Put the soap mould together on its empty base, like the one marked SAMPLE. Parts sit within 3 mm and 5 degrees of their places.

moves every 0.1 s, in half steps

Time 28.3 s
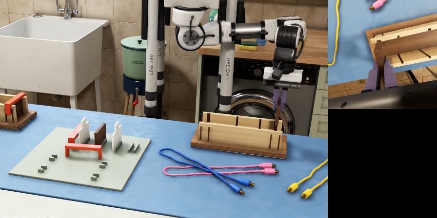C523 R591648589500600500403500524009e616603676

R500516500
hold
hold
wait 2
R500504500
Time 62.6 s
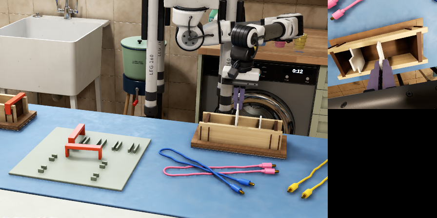C523 R560650597500600500403500524004e614599669

R500510500
R500512500
R500512500
R500512500
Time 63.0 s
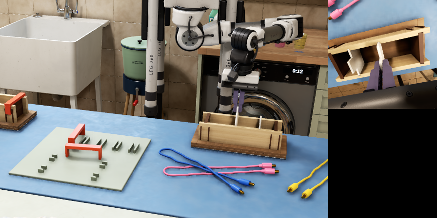C523 R560652597500600500403500524004e615600669

R500512500
R500512500
R500512500
R500512500
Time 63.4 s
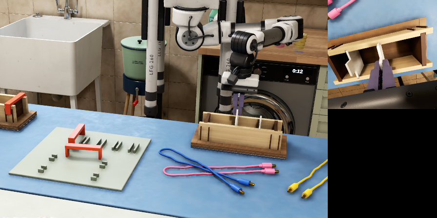C523 R560655597500600500403500524004e615602669

R500512500
R500510500
R500510500
R500512500
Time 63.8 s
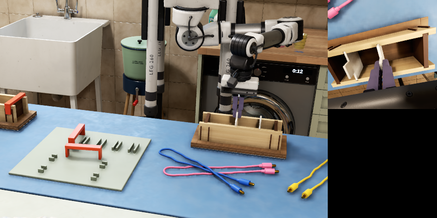C523 R560657597500600500403500524004e615603669

R500512500
R500512500
R500512500
R500512500500500500514
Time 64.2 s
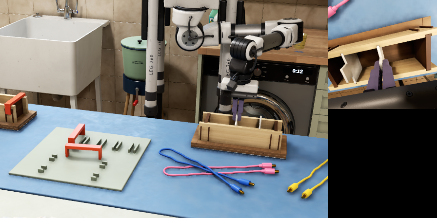C523 R560660597500600500403500524004e615604669

R500510500
R500506500
hold
R500502500
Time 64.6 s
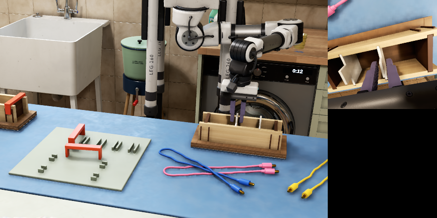C523 R560661597500600500403500524018e615605669

hold
R500500500
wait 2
R500474500
R496450499500500500524
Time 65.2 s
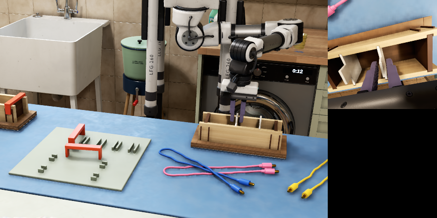C523 R560660597500600500403500524018e615604669

R465438499
R431442499
R403456496
R393474496502498500500
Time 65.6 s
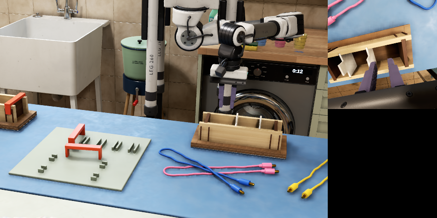C523 R548648596500600500403500524030e612596660

R387484496
R387490496500498500500e457476404
R385492494e452480403
R385494494500498500500e441478403
